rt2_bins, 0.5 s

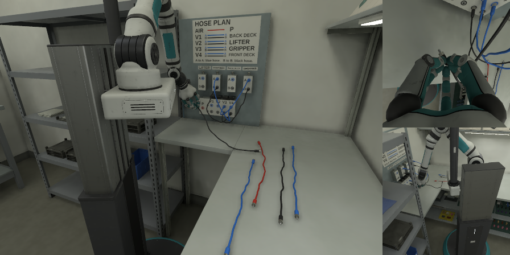R 261 500 184, 44 30 -84, 41 -90 -11, 10, tips 0 -13 147, 13 -4 146, 8 10 147, -8 10 147, -13 -4 147. Base. Camera 224 -713 530, 1 93 -37, 100 -2 -2

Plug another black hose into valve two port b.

0 165 166 105 155 95 71 255 128 128 128 128 128 128 128 128 128 128 128 128 128 128 128 128 128 128
